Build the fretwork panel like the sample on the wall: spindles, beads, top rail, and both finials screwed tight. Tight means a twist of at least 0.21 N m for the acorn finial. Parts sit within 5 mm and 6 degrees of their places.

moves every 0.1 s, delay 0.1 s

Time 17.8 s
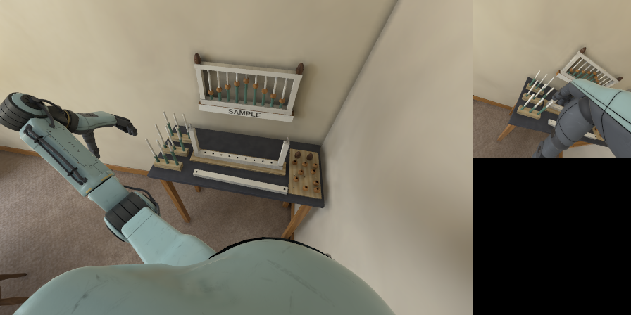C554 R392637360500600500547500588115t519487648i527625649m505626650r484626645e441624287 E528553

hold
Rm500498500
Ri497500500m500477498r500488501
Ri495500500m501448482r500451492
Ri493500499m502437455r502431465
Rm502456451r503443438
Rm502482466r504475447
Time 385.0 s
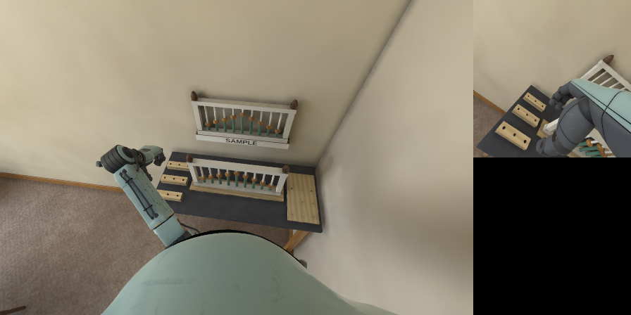C554 R415681362500600500513500599080t519507649i531606650m508605650r487548580e468659274 E491553

hold
hold
hold
hold
hold
hold
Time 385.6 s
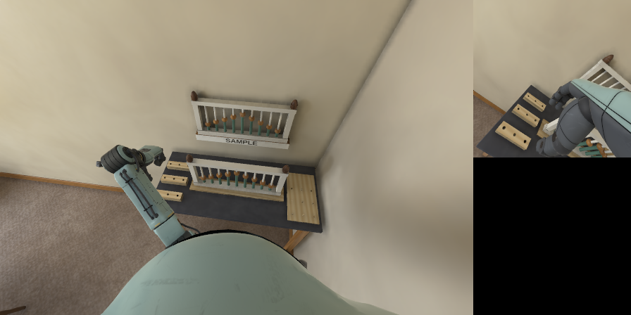C554 R415681362500600500513500599080t519507649i531606650m508605650r487548580e468659274 E491553

hold
hold
hold
hold
hold
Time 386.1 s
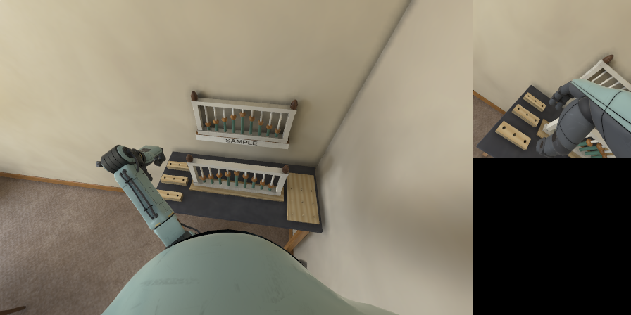C554 R415681362500600500513500599080t519507649i531606650m508605650r487548580e468659274 E491553

done
